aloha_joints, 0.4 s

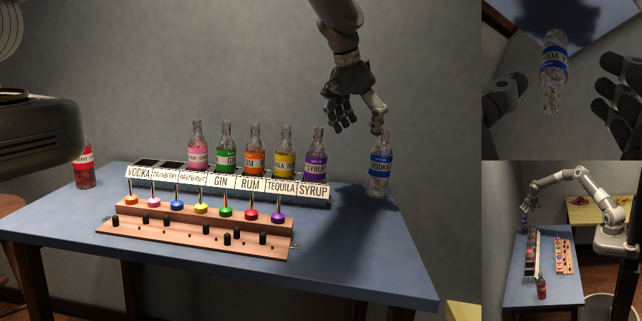R joints 46 59 39 69 -62 50 -73, 782 -343 221, 36 -19 -91, 47 88 0, 76, tips 0 -50 175, 30 49 178, 0 49 178, -30 49 178. Torso joints 875. Camera -139 -516 406, 82 48 -31, 51 -86 1
[0.802, 1.022, 0.674, 1.205, -1.088, 0.865, -1.269, 0.50, 0.000, -0.050, 0.175, 0.030, 0.049, 0.178, 0.000, 0.049, 0.178, -0.030, 0.049, 0.178, 0.875]

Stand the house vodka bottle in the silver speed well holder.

[0.884, 1.096, 0.758, 1.120, -1.058, 0.800, -1.536, 0.50, 0.000, -0.051, 0.175, 0.030, 0.049, 0.178, 0.000, 0.049, 0.178, -0.030, 0.048, 0.178, 0.875]
